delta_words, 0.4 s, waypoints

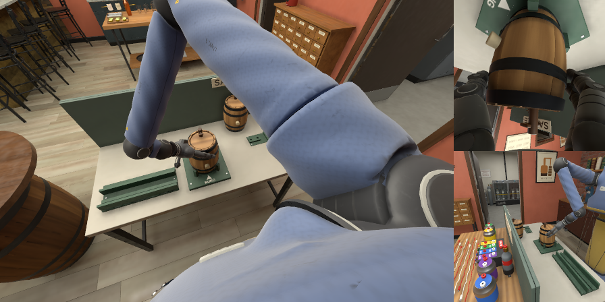R -154 697 556, 37 73 57, -87 5 50, 151, tips 0 -91 177, 15 79 179, -15 86 177. Base. Camera 890, 0 78 62, 100 0 0

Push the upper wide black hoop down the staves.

R left 5 down 5 near 2 tipaway 1 tipright 1 close 15t500529507i500484503m500474505 B500500500
